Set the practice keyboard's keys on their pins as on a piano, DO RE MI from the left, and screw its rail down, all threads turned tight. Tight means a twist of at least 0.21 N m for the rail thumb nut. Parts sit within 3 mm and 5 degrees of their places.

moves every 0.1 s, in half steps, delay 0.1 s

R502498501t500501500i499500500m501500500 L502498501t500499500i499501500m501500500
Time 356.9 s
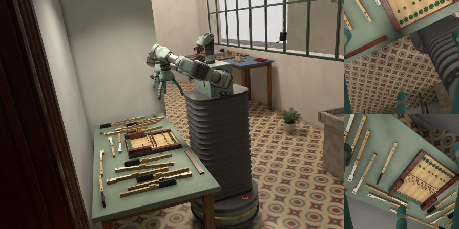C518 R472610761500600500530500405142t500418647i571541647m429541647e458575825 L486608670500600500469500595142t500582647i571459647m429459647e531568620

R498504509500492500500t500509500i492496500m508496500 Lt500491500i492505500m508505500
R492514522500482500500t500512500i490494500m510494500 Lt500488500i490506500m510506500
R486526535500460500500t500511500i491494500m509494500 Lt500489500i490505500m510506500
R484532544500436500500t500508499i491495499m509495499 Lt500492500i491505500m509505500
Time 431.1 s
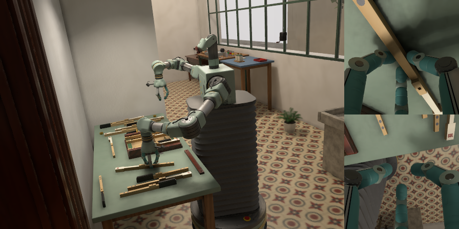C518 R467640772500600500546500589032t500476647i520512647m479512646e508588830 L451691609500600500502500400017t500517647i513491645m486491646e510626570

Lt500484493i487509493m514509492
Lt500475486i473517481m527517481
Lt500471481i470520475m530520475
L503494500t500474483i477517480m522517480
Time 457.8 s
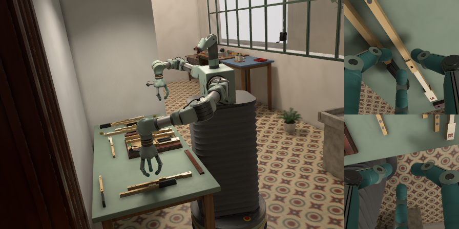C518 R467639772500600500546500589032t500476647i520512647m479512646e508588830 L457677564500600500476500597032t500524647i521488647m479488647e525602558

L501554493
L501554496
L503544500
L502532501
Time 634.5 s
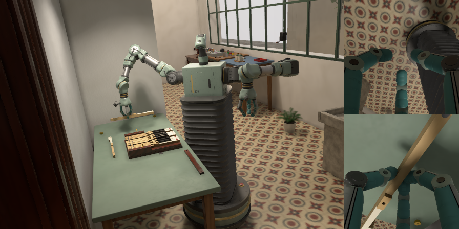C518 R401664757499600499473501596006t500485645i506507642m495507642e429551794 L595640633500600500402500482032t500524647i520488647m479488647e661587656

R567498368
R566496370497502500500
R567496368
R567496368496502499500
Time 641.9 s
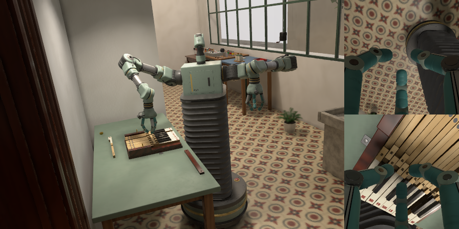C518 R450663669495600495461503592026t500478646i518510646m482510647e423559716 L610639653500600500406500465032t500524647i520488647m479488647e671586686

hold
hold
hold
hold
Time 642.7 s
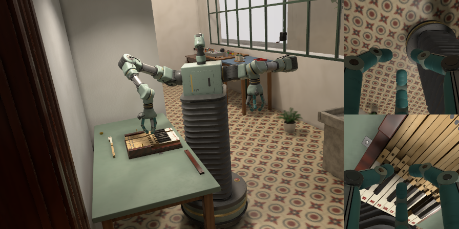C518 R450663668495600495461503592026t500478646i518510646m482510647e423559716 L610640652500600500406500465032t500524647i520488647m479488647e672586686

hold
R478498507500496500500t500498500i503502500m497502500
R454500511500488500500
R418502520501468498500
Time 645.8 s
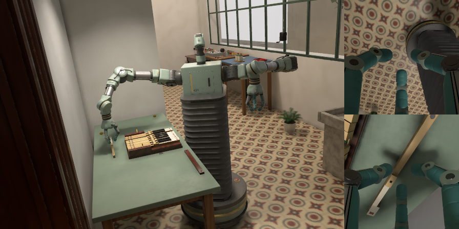C518 R382677682500600500404500473032t500477646i521512646m479512647e405581739 L610640652500600500406500465032t500524647i520488647m479488647e672586686

R494570498
R496566499500500500500
R499550502
R500526503
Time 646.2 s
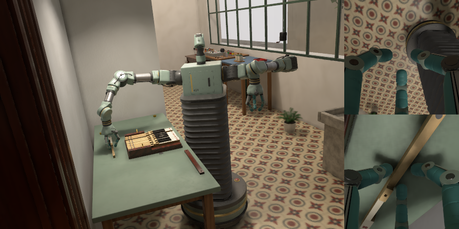C518 R381688682500600500404500473032t500477646i521512646m479512647e405587734 L610640652500600500406500465032t500524647i520488647m479488647e672586686

hold
hold
Rt500504500i497498500m504498500
Rt500511500i490494500m510494500
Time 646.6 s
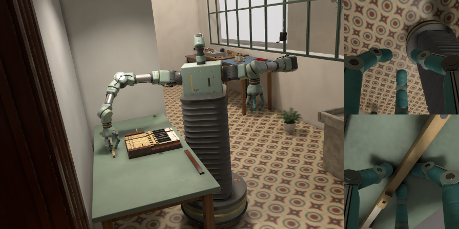C518 R381690682500600500404500473032t500477646i521512646m479512647e405589733 L610640652500600500406500466032t500524647i520488647m479488647e672586686

Rt500506498i492495497m509495496
Rt500501500i499499500m502498500
Rt500502499i498498499m503498499
Rt500515494i486491493m514491493
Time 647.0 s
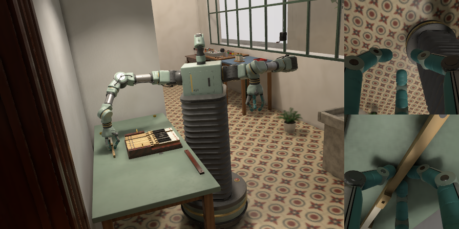C518 R380691682500600500404500473019t500481646i515509646m486509646e405589733 L610640652500600500406500465032t500524647i520488647m479488647e672586686

Rt500525487i472484481m528483480
Rt500529482i469481474m531480473
R502494501i477482479m523482478
R502478501t500526484i478483480m523482479
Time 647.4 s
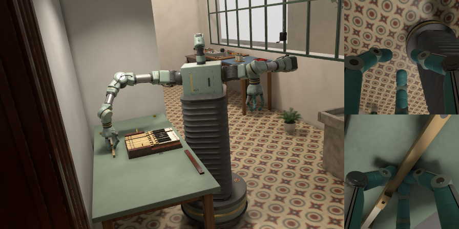C518 R380691682500600500404500473006t500485646i505508643m495507643e405589733 L610640652500600500406500465032t500524647i520488647m479488647e672586686

R502458501t500525485i479483481m522483480
R502442501i479484482m521483481
R503438503t500524486i480484482m521484482e500474516
R503452503i480484483m520484482e499484510
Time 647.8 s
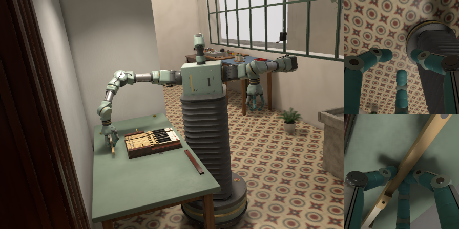C518 R380685682500600500404500473007t500485646i505508643m495508643e405586735 L610640652500600500406500466032t500524647i520488647m479488647e672586686

hold
hold
Rt500523487m520484483
Ri481484484
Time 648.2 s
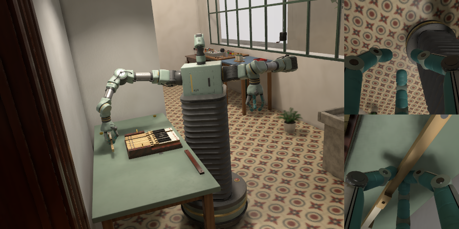C518 R381681682500600500404500473007t500485646i505508643m495508643e405584737 L610640652500600500406500465032t500524647i520488647m479488647e672587686

hold
R502484501
R502464501500504500500i481485484m519484483
R507438504500516500500
R519416508500538500500
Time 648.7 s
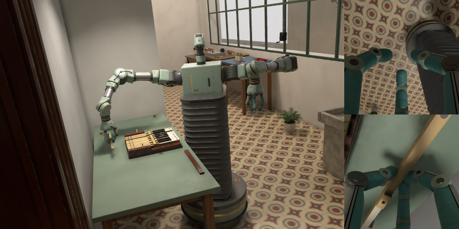C518 R381678682500600500403500474007t500485646i505508643m495508643e405583737 L610640652500600500406500466032t500524647i520488647m479488647e671587686

R540414515498558499500
R563430522500570497500
R582454527500576497500
R592476531500578497500e501476545
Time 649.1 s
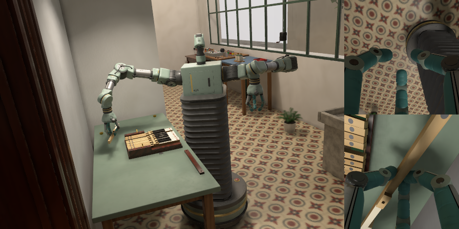C518 R387666683501600499400501505007t500485646i505508643m495508643e405575744 L610640652500600500406500466032t500524647i520488647m479488647e672587686

R596488532498578499500
R598494533497578497500
R599496534497578497500
R599496534497578497500
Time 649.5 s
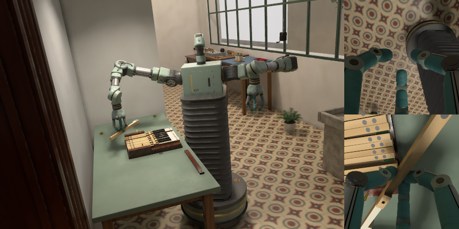C518 R402664688501600498411502546007t500485646i505508643m495508643e405572751 L610640652500600500406500465032t500524647i520488647m479488647e671586686

R601498533498580499500
R599498532498580499500
R599500532498580499500
R601502533496578499500
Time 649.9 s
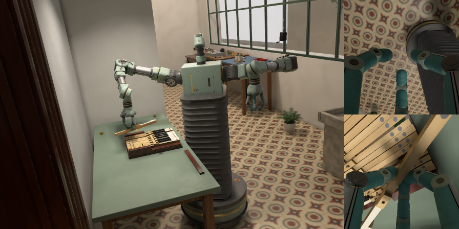C518 R418664693500600496440503580007t500485646i505508643m495508643e406570756 L610640652500600500406500465032t500524647i520488647m479488647e671586686

R592516531496568499500
R579538528498550499500
R554550520500532497500
R532550512
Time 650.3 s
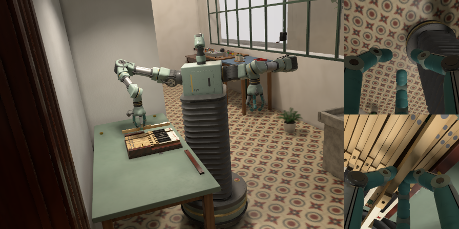C518 R433668698498600495471505596007t500485646i505508643m495508643e405571755 L610640652500600500406500465032t500524647i520488647m479488647e671586686

R513534506
R505518504
hold
hold
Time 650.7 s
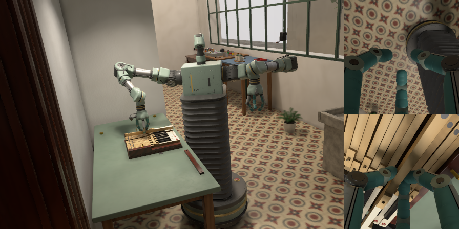C518 R435674699499600495476505597007t500485646i505508643m495508643e404575751 L610640652500600500406500466032t500524647i520488647m479488647e671586686

hold
R499498502499500502500
hold
hold
hold
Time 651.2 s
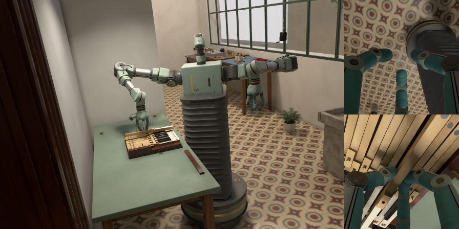C518 R435674699499600494475505597007t500485646i505508643m495508643e404575751 L610640652500600500406500465032t500524647i520488647m479488647e671586686

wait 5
R497498503502500501500
hold
R497502503
R499504502
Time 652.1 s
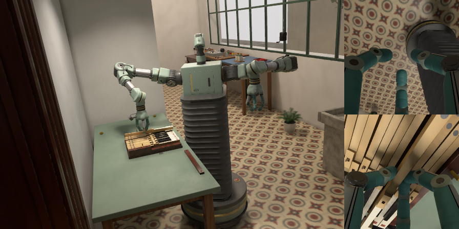C518 R435674699498600495475505597007t500485646i505508643m495508643e404575751 L610640652500600500406500465032t500524647i520488647m479488647e671586686

R499508502
R500508500
R502510501
R500512503500500503500
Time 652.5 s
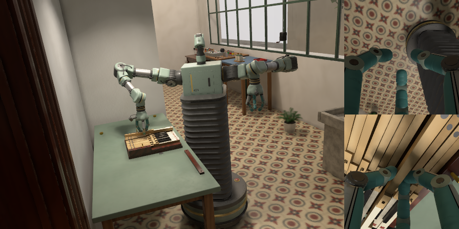C518 R434676699498600495475504597007t500485646i505508643m495508643e404576750 L610640652500600500406500466032t500524647i520488647m479488647e671586686

R500512503
R500512503
R502514501499500502500
R500514503
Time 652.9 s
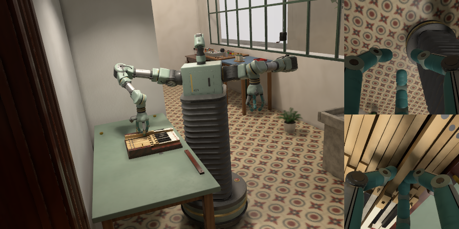C518 R434678699497600495475504597007t500485646i505508643m495508643e404577748 L610640652500600500406500465032t500524647i520488647m479488647e671586686

R500510503499500502500
hold
hold
hold
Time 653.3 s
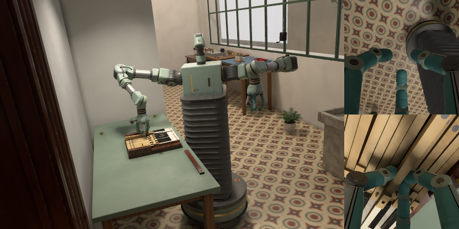C518 R434680699496600495475504597007t500485646i505508643m495508643e404578747 L610640652500600500406500466032t500524647i520488647m479488647e671586686

Rt500518491i486488489m515488488
Rt500506498i495496497m505496497
Rt500499500i501500500m499500500
Rt500498500i502501500m498501500
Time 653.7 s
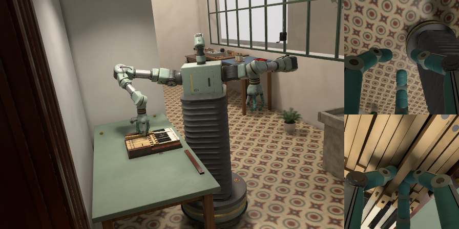C518 R434680699496600495475504597008t500484646i506508643m494508643e404578747 L610640652500600500406500465032t500524647i520488647m479488647e671586686

Rt500497500i503501500m497501500
Rt500497500i503501500m497501500
Rt500497500i502501500m497501500
hold
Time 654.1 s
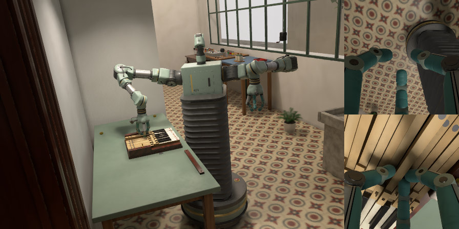C518 R434680699496600495475504597014t500480646i509510643m492509643e404578747 L610640652500600500406500465032t500524647i520488647m479488647e671586686

Rm497501501
Rt500499500m497502501
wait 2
R502462501t500501500m497502502
R500424503t500502500m496502502
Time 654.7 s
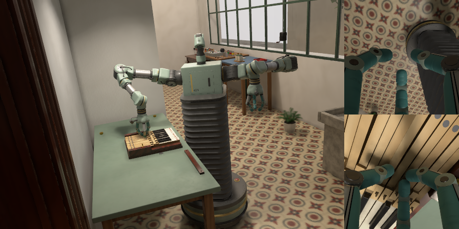C518 R434680699496600495475504597016t500479646i510510643m492510642e404578747 L610640652500600500406500466032t500524647i520488647m479488647e671586686

R502400501i502501500m496501502
R502404504t500500501i505501502m495500502
R502436504t500499501i507501503m495499502
R500466503t500498500m495500501
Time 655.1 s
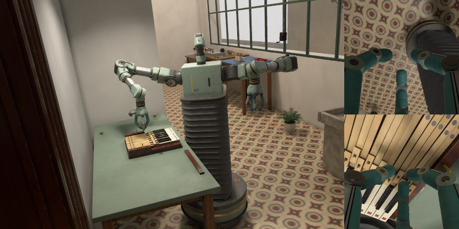C518 R435665699496600494475505597021t500480647i514511645m485511645e406570754 L610640652500600500406500465032t500524647i520488647m479488647e671586686

Ri504500502m497500501
R499496502t500499500i503500501m498500501
hold
Rm499500500
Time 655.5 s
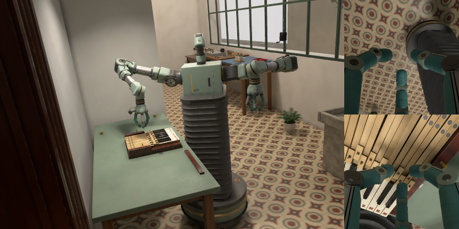C518 R434664699496600495475504597026t500479647i518511647m482511647e406569754 L610640652500600500406500465032t500524647i520488647m479488647e671586686

B502502495
B506506481
B512511463
B516515450
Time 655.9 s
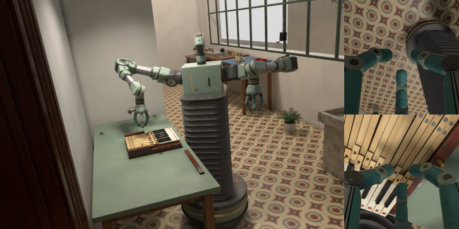C518 R433663701496600495479504598027t500479647i518511647m482511646e407569756 L607639649500600500405500469032t500524647i520488647m479488647e671586682

B517516448
B514514458
B508508476
hold
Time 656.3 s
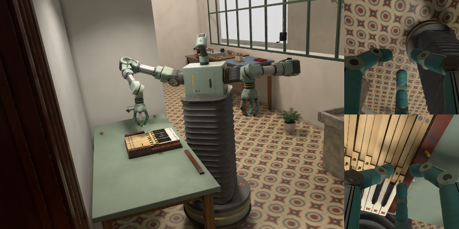C518 R432664708495600496491504600027t500479647i518511647m482511646e412569767 L597640633500600501402500481032t500524647i520488647m479488647e664586659

hold
hold
hold
hold
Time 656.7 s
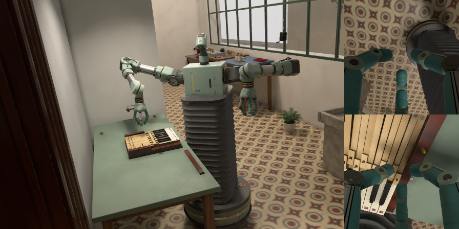C518 R431663710495600495492504600027t500479647i518511647m482511646e413569769 L597639634500600500402500482032t500524647i520488647m479488647e663586657

hold
hold
hold
hold
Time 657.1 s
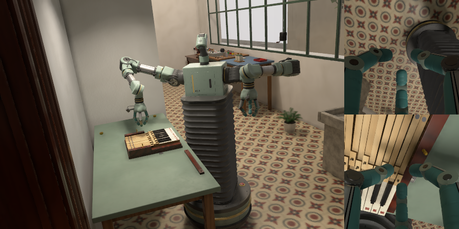C518 R431664709495600496492504600027t500479647i518511647m482511646e413569768 L597640633500600500402500482032t500524647i520488647m479488647e663586657

hold
hold
hold
B501500503
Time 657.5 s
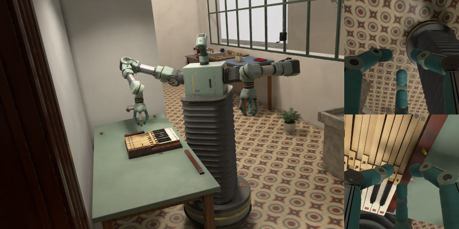C518 R431664709495600495492504600027t500479647i518511647m482511646e413569769 L597640633500600500402500482032t500524647i520488647m479488647e663586657

B508503514
B518507532
B527511548
B531512555
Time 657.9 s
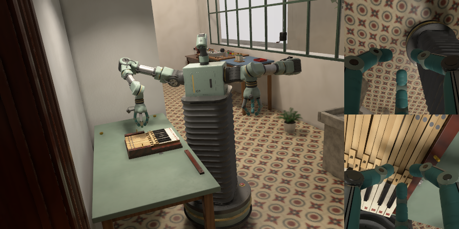C518 R435663694496600494484505599027t500479647i518511647m482511646e412569751 L605639632500600499403500474032t500524647i520488647m479488647e670586659

B528511550
B520507534
B508503514
hold
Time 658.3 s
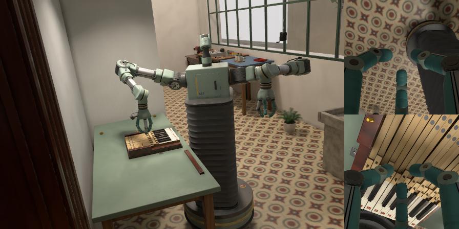C518 R442664671496600496474503597027t500479647i518511647m482511646e412569729 L618641626500600501407500464032t500524647i520488647m479488647e678587662

hold
hold
hold
hold
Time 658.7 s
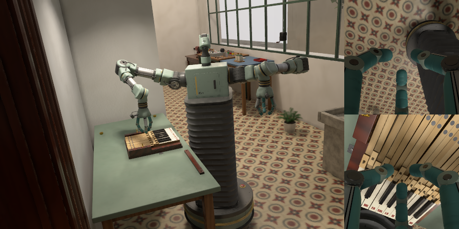C518 R441664674496600494474504597027t500479647i518511647m482511646e412569728 L617639629500600500406500465032t500524647i520488647m479488647e678586663

hold
hold
hold
hold
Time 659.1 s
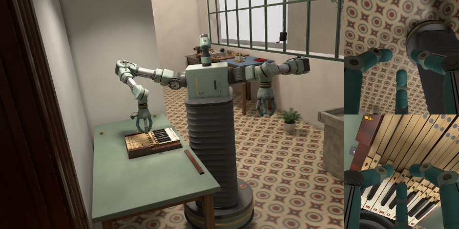C518 R441664673496600495474504597027t500479647i518511647m482511646e412569728 L618640628500600500406500465032t500524647i520488647m479488647e679586663

hold
hold
hold
B502501500
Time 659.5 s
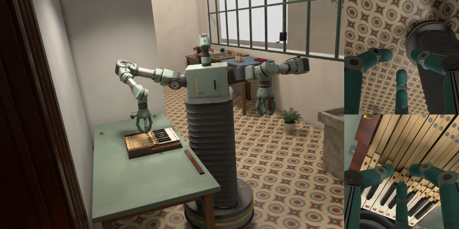C518 R441664673496600495474504597027t500479647i518511647m482511646e412569728 L617640628500600500406500465032t500524647i520488647m479488647e678586662

B510504500
B523509499
B536515498
B544518498
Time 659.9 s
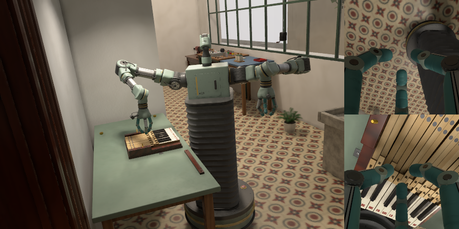C518 R442663669496600494475505597027t500479647i518511647m482511646e413569724 L618639623500600499406500465032t500524647i520488647m479488647e679586658

B545518498
B538515498
B524510499
hold
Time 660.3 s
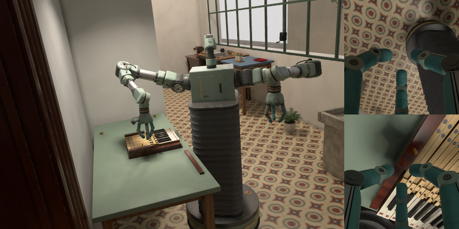C518 R446664648496600496475503597027t500479647i518511647m482511646e417569706 L622641601500600501406500465032t500524647i520488647m479488647e682586639

hold
hold
hold
hold
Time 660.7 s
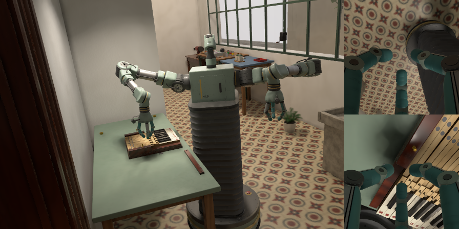C518 R446663651496600494475505597027t500479647i518511647m482511646e417569706 L622639605500600499406500465032t500524647i520488647m479488647e683586638

hold
hold
hold
hold
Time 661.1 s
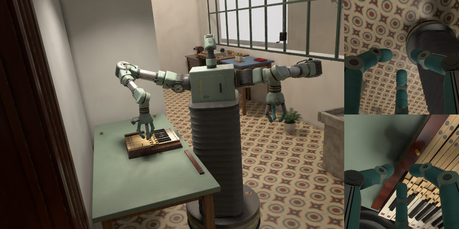C518 R446664648496600495475504597027t500479647i518511647m482511646e417569704 L622640602500600500406500465032t500524647i520488647m479488647e683586637

hold
hold
hold
hold
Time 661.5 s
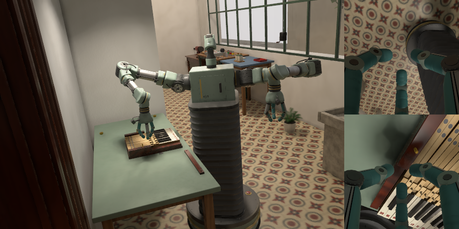C518 R446664649496600495475504597027t500479647i518511647m482511646e417569705 L622640603500600500406500465032t500524647i520488647m479488647e683586637

R500468503t500494500i505503500m495503500
R502438504t500491500i508504500m492504500
R502414504m493504500
R502412504t500496500
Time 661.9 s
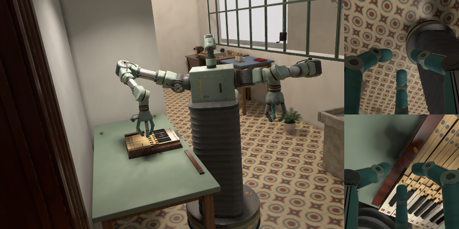C518 R446658649496600494475504597038t500472647i523513647m477513646e418567706 L622640603500600500406500465032t500524647i520488647m479488647e683586637

R500436503
hold
R500486503
hold
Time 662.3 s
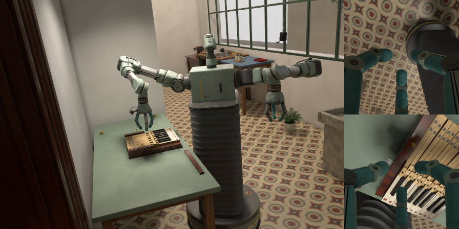C518 R446649649496600495475504597044t500470647i526515647m474515646e421561711 L622640603500600500406500465032t500524647i520488647m479488647e683586637

hold
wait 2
R500498503
R496500505498500499500
R492504506498502496500
